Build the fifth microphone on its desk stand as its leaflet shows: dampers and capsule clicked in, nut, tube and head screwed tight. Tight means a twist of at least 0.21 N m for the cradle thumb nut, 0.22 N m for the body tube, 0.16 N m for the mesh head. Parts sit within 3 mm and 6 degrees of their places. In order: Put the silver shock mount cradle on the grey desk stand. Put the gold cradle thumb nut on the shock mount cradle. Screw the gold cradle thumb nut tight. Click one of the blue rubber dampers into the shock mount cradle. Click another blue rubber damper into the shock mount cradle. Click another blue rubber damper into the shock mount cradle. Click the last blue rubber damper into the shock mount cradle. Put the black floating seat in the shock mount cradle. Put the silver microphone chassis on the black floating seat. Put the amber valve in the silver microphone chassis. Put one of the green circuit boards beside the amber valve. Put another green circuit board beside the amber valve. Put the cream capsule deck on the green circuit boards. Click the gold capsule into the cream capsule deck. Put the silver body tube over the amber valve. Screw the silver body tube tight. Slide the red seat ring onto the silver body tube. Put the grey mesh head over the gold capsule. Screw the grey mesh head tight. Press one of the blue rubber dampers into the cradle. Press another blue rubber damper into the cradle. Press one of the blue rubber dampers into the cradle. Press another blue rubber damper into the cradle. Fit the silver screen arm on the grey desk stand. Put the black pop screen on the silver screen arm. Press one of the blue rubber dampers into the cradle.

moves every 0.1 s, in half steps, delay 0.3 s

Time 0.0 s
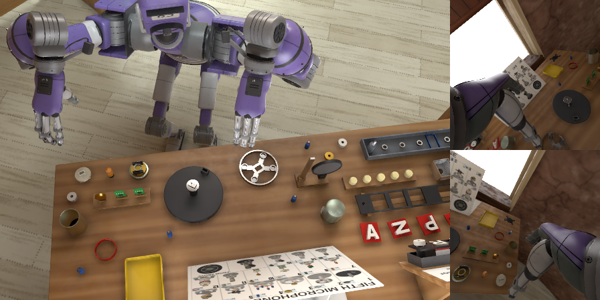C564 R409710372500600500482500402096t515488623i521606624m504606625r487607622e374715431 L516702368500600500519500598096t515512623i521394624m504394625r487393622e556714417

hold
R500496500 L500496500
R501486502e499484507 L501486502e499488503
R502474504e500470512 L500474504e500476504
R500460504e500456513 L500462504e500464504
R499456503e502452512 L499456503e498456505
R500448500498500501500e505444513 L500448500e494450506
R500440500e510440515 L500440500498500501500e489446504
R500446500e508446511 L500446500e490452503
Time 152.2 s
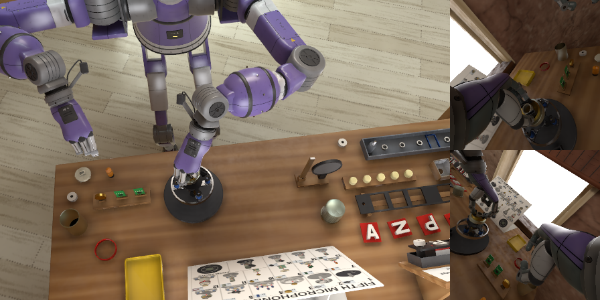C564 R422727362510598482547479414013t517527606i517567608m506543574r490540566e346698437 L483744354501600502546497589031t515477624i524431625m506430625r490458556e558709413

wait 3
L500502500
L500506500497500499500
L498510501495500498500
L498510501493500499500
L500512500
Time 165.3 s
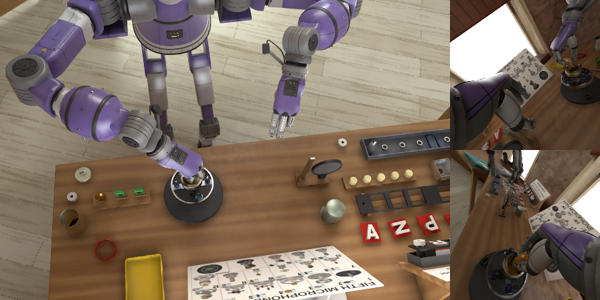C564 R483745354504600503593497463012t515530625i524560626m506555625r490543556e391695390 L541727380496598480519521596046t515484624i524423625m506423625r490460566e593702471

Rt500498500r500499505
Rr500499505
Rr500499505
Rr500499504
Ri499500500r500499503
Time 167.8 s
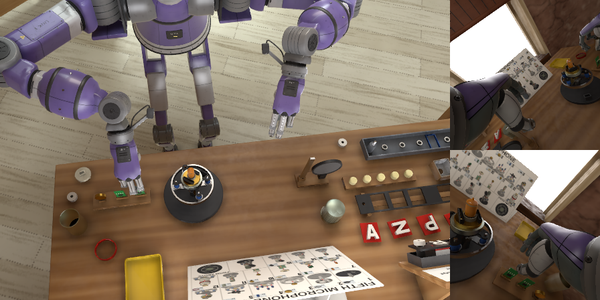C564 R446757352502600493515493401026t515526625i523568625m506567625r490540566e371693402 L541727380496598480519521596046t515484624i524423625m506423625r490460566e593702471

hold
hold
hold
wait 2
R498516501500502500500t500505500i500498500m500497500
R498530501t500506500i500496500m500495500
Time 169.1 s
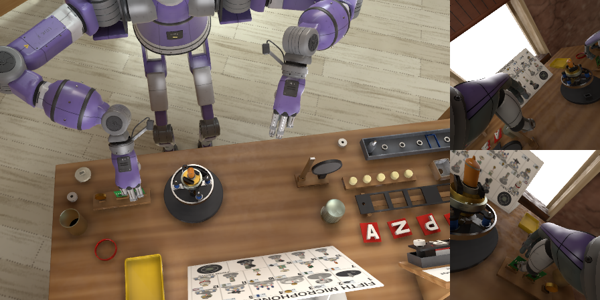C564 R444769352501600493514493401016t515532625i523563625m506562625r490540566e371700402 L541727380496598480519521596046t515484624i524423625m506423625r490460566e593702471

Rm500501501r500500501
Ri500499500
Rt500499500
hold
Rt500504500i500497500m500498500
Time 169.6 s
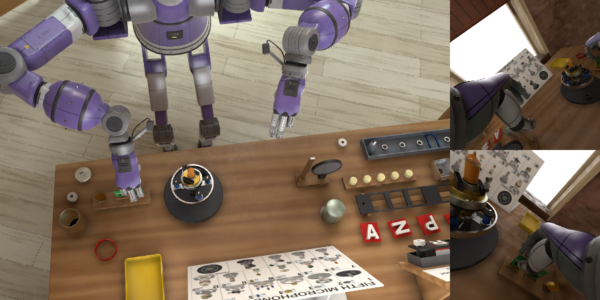C564 R444770352501600493514493401014t515532625i524561625m506562625r490540566e371701402 L541727380496598480519521596046t515484624i524423625m506423625r490460566e593702471

Rt500505500i500495500m500495500
Rt500505500i500495500
Rt500505500i500495500m500495500
Rt500505500i500495500m500495500
Rt500505500i500494500m500495500
R500498500t500502500i500498500m500499500
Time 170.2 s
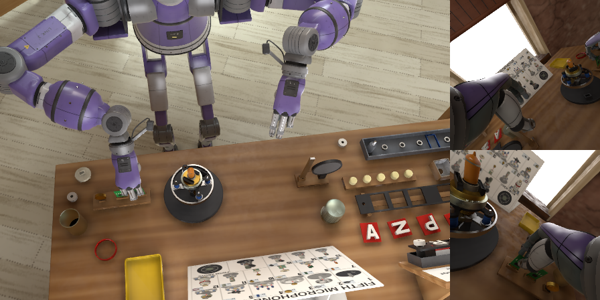C564 R444770352501600493514493401005t515537625i524556625m506557625r490540566e371701402 L541727380496598480519521596046t515484624i524423625m506423625r490460566e593702471

R500488500t500508497i499497498m500498498r500500499
R500472500t501515494i498495497m500495497r500500497
R500450500t502518492i498492496m499493496e500470504
R503428501t502516493r500500497
R510404506t502516494i498491497m499492496r500500497
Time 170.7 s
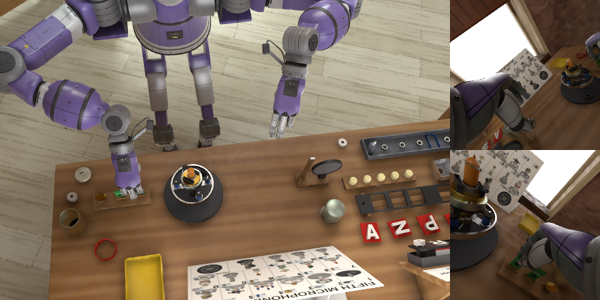C564 R444767352501600493514493401000t515541624i524553625m506554625r490540565e370700402 L541727380496598480519521596046t515484624i524423625m506423625r490460566e593702471

R518394515r500500497
R536390528r500500497e519442497
R557410542
R582442546501504502500r500501497
R603466542500510500500
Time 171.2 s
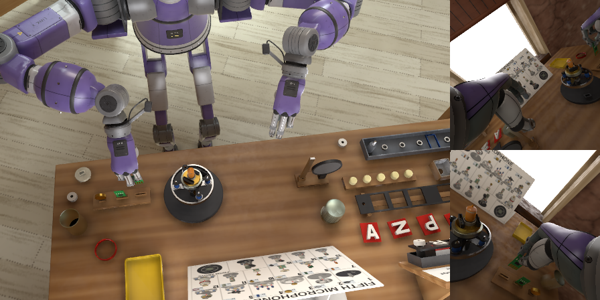C564 R446746354502600493514493401000t515542624i524553626m506554625r490540561e370691404 L541727380496598480519521596046t515484624i524423625m506423625r490460566e593701471

R602486520500532500500e630462442
R593490499500556500500r500501498
R584490484500570500500
R577492478500568500500
R564492479500552500500
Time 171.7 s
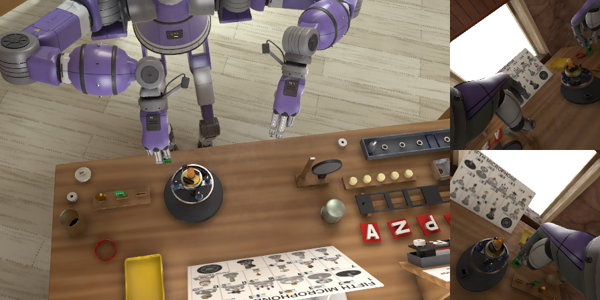C564 R471734362500600493492493401000t515542624i524553626m506554625r490541557e398677391 L541727380496598480519521596046t515484624i524423625m506423625r490460566e593701471

R549494482500534500500
R526498488500516500500
hold
hold
hold
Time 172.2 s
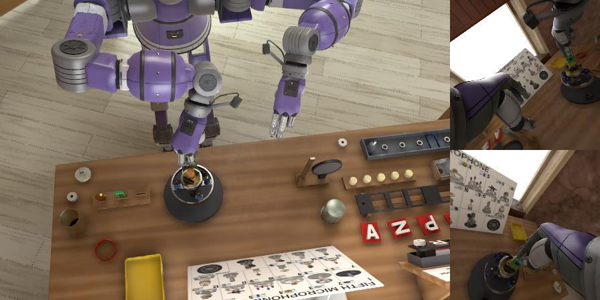C564 R485732358497600494454493411000t515542624i524553626m506554625r490542556e422678388 L541727380496598480519521596046t515484624i524423625m506423625r490460566e593702471

hold
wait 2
R500502500497500499500e499492503
R499506503496500500500
R499510503494500501500i497491496r500501500
R497510504494502501500
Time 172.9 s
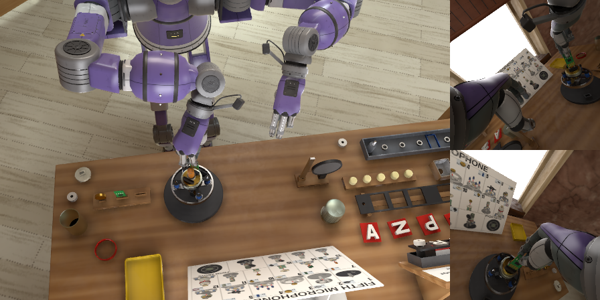C564 R485733357497600494453493412000t515542624i524553626m506554625r490542556e424678388 L541727380496598480519521596046t515484624i524423625m506423625r490460566e593702471

R499512503496502500500
R500512500
R500512500
R500512500
R500512500
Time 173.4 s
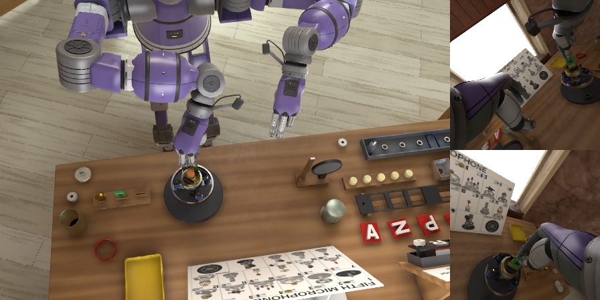C564 R485735358496599490453489413000t515541624i524553625m506554625r490543556e424678388 L541727380496598480519521596046t515484624i524423625m506423625r490460566e593702471

R500514500
R500512500
R500512500
R500508500
hold
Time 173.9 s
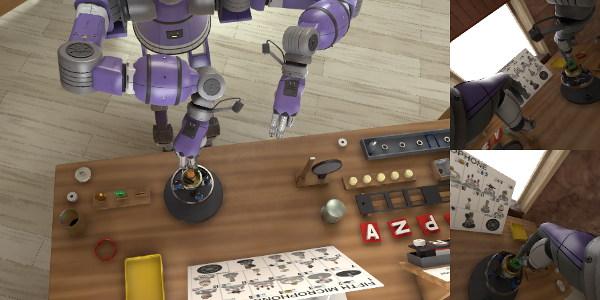C564 R485738358496599490453489413000t515541624i524553625m506554625r490543556e425679387 L541727380496598480519521596046t515484624i524423625m506423625r490460566e593702471

R500500500
hold
hold
hold
hold
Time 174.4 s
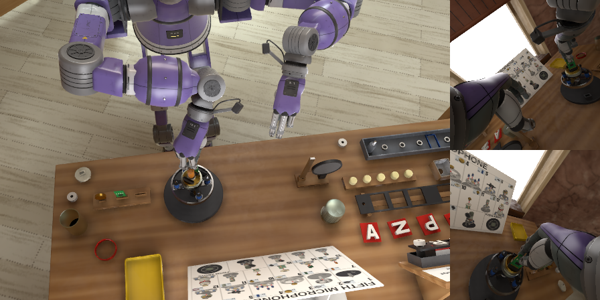C564 R485739358496599489453489413000t515541624i524553625m506553625r490543556e425680387 L541727380496598480519521596046t515484624i524423625m506423625r490460566e593702471

hold
Rt502509497i499495498m500496498
Rt500501500i500499500m500499500
Rt500499500i500501500m500501500
Rt500499500i500502500m500502500
Rt500498500i500502500m500502500
Rt500498500i500503500m500503500
Rt500495500i500504500m500504500r500499503
Rm500503500r500499505
Rr500499505
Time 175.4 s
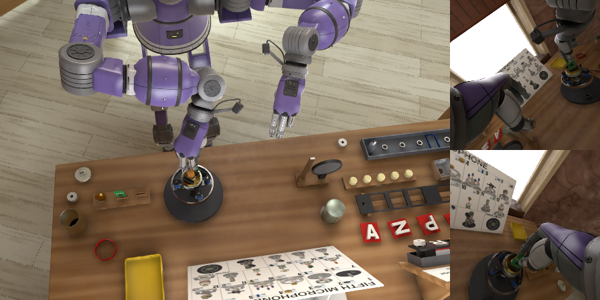C564 R485739358496599490453489413001t515539625i524555626m506556625r490543556e425680387 L541727380496598480519521596046t515484624i524423625m506423625r490460566e593702471

Rr500499506
Rr500499505
Rr500499504
R495490498
R487472498500498500500e481478506
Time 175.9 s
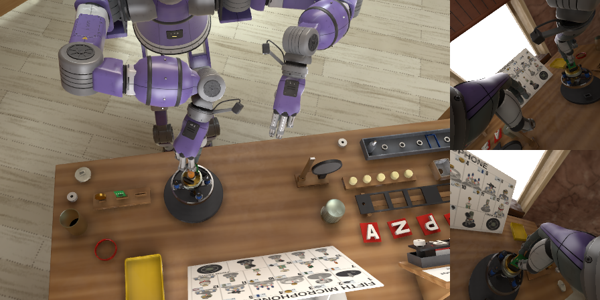C564 R485739358496599489453489413010t515534625i524559626m506559625r490541562e425680387 L541727380496598480519521596046t515484624i524423625m506423625r490460566e593702471

R462472493500490500500e452460512
R423502488500480500500e406474512
R391534484503468501500
R379554484504460500500
R379560482504456500500
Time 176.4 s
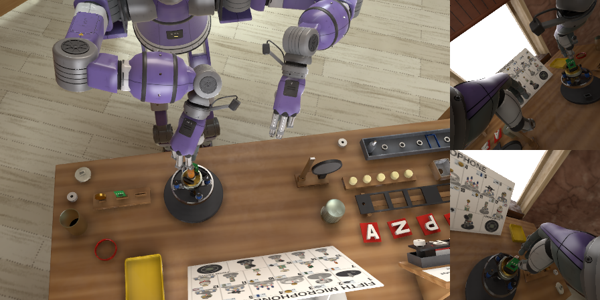C564 R482735357496599489455489411010t515534625i524559626m506559625r490540566e421676388 L541727380496598480519521596046t515484624i524423625m506423625r490460566e593702471

R381562483503456501500
R384562484503456501500
R388564483503460501500
R399566487503466501500e404544571
R426560490501476502500e440532549
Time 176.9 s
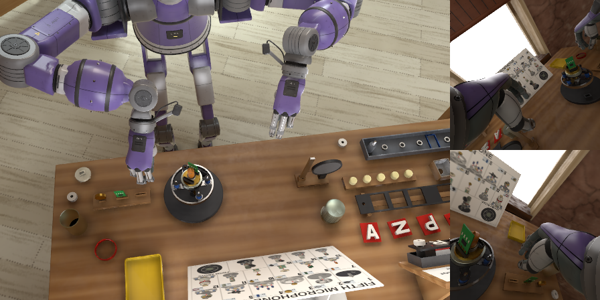C564 R453747353500600491488491401010t515534625i524559626m506559625r490540566e383684396 L541727380496598480519521596046t515484624i524423625m506423625r490460566e593702471

R458544493500486500500e470520528
R483524498
hold
R499500498
hold
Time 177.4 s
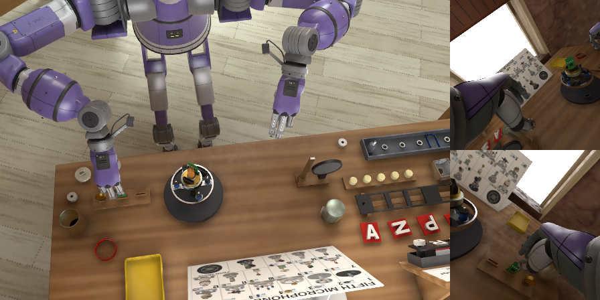C564 R431763350501600493514493401010t515534625i524559626m506559625r490540566e362694410 L541727380496598480519521596046t515484624i524423625m506423625r490460566e593702471

hold
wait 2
R500516500t500498500i500502500m500502500
R500530500
R498534501i500502500
R500526500
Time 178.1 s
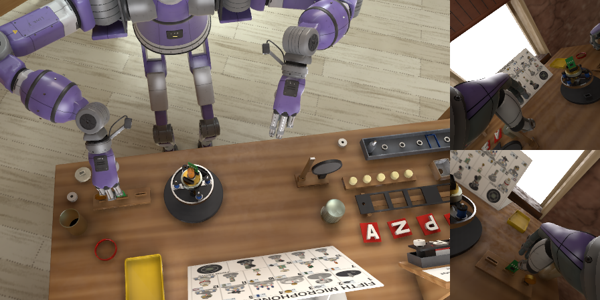C564 R431763350501600493514493401010t515534625i524559626m506559625r490540566e362694410 L541727380496598480519521596046t515484624i524423625m506423625r490460566e593702471

R501514502
hold
hold
hold
hold
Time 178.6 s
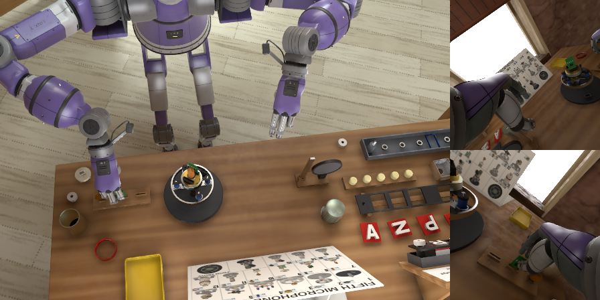C564 R431770350501600493514493401014t515532625i524561626m506561625r490540566e363697409 L541727380496598480519521596046t515484624i524423625m506423625r490460566e593702471

Rt500506500i500494500m500496500
hold
Rt500506500i500494500m500496500
Rt500506500i500494500m500495500
Rt500505500i500495500
Rt500503499m500495500
Rt501504498i499496498m500499499
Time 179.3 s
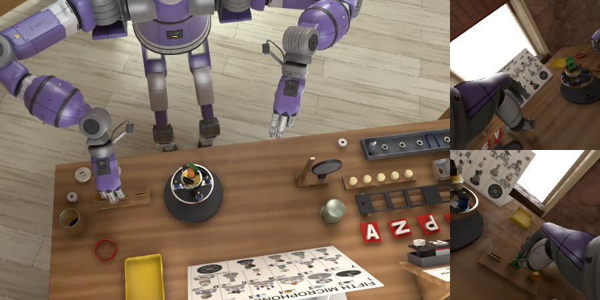C564 R431770350501600493514493401001t515539625i524555626m506556625r490540566e363697409 L541727380496598480519521596046t515484624i524423625m506423625r490460566e593702471

Rt501511496i498493497m500497498r500500499
Rt502518494i497492497m500495497r500500497
Rt502520493i497491497m500494497
R500494500t502518493i497490496r500500497
R500480500m499493496r500500497
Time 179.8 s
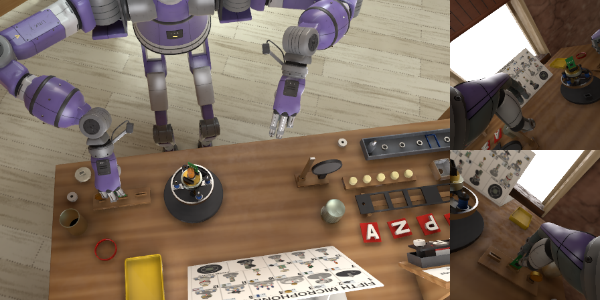C564 R431770350501600493514493401000t515541624i524553626m506554625r490541565e363697409 L541727380496598480519521596046t515484624i524423625m506423625r490460566e593702471

R504460500501504502500
R515440499501508502500r500500497e510470492
R538428500500518500500e531458474 Le501498502
R568422499500528500500r500501497e564452449
R595428503500536500500e597446431
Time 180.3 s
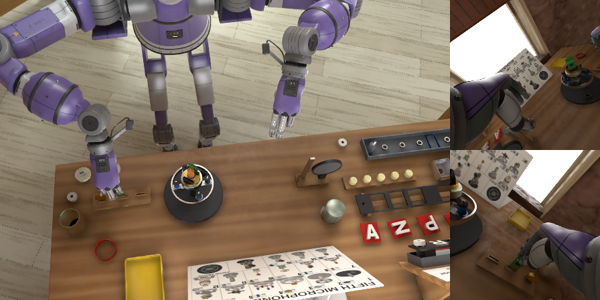C564 R431764350501600493512493401000t514542624i524552626m506554625r490541560e362696410 L541727380496598480519521596046t515484624i524423625m506423625r490460566e593702471

R610434501500540500500
R617442502501542502500r500501499
R617448502501544502500
R615448501500540500500e650468461
R607452501500534500500e637468480
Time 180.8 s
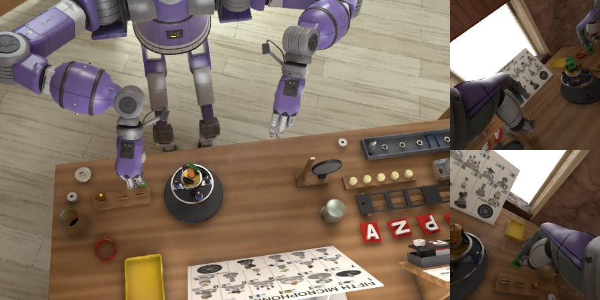C564 R452746350499600493484493401000t514542624i524552626m506554625r490542557e381684397 L541727380496598480519521596046t515484624i524423625m506423625r490460566e593702471

R592458502500526500500
R569470501498516501500
R541484500498508501500
hold
hold
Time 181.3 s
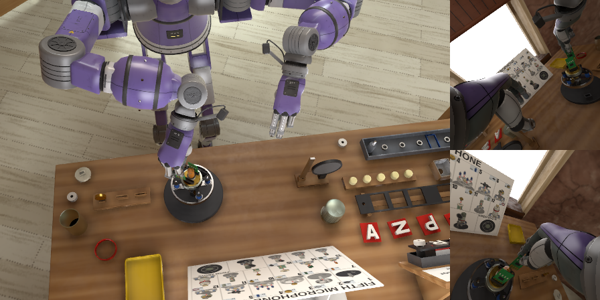C564 R480733351496600494455493411000t514542624i524552626m506554625r490542557e419676389 L541727380496598480519521596046t515484624i524423625m506423625r490460566e593701471

hold
R500500500
hold
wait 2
R500502500499502498500
R498506501498504496500
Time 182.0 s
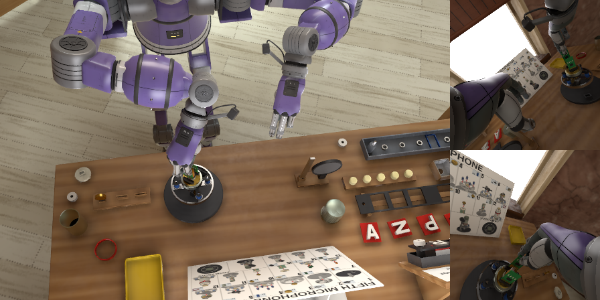C564 R482733351496600494453493412000t514542624i524552626m506554625r490542557e422676389 L541727380496598480519521596046t515484624i524423625m506423625r490460566e593701471

R498510501496504497500
R498512501496504497500
R499514503496504497500
R498512501
R500512500
R500512500
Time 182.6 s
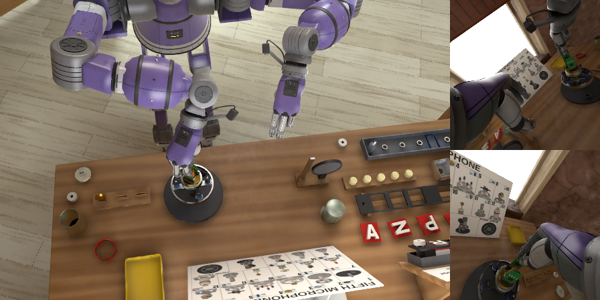C564 R482734351498600492451492413000t514542624i524552626m506554625r490542557e422676388 L541727380496598480519521596046t515484624i524423625m506423625r490460566e593701471

R500514500
R500500500
hold
hold
hold
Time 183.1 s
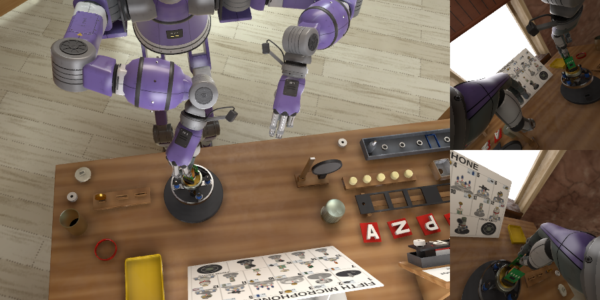C564 R481736351499600490450491414000t514542624i524552626m506554625r490542557e421678388 L541727380496598479519521596046t515484624i524423625m506423625r490460566e593701471

hold
hold
R500492500
R500486500
hold
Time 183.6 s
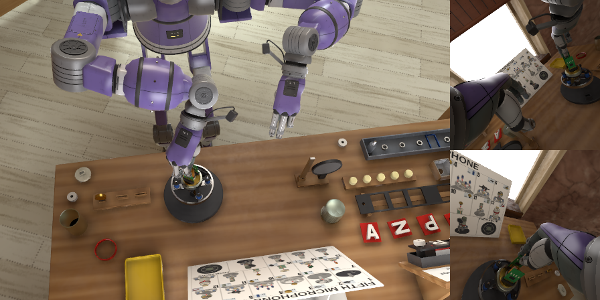C564 R482736351499600491450491414000t514542624i524552626m506554625r490542557e421678388 L541727380496598480519521596046t515484624i524423625m506423625r490460566e593701471

R500494500
hold
hold
hold
R500504500
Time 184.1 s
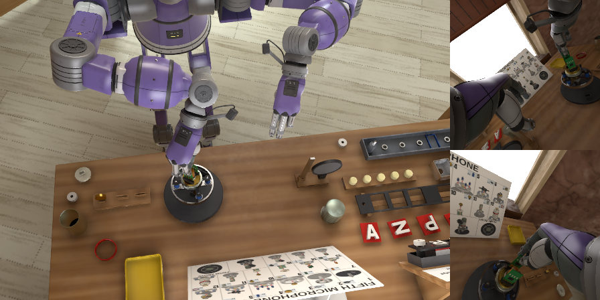C564 R482734351498600491450491414000t514542624i524552626m506554625r490542557e421677388 L541727380496598480519521596046t515484624i524423625m506423625r490460566e593701471

R500508500498502501500
R500512500499502503500
R500512500499502503500
R500512500499502503500
R501512502
R501512502
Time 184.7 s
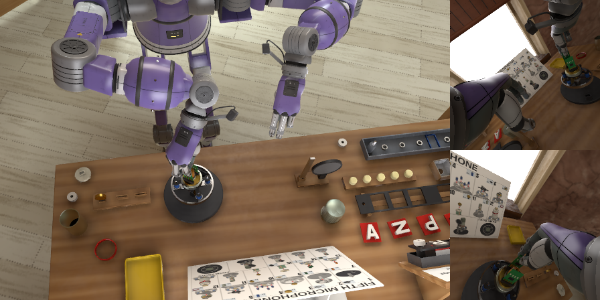C564 R482735351497600490449490414000t514542624i524552626m506554625r490542557e422678388 L541727380496598480519521596046t515484624i524423625m506423625r490460566e593701471

R500512500
R500514500
R500512500
R500508500
R500500500
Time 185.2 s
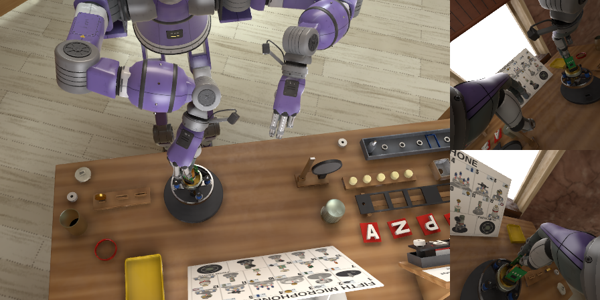C564 R482739351496599490449490415000t514542624i524552626m506554625r490542557e423679387 L541727380496598480519521596046t515484624i524423625m506423625r490460566e593701471

hold
hold
hold
hold
hold
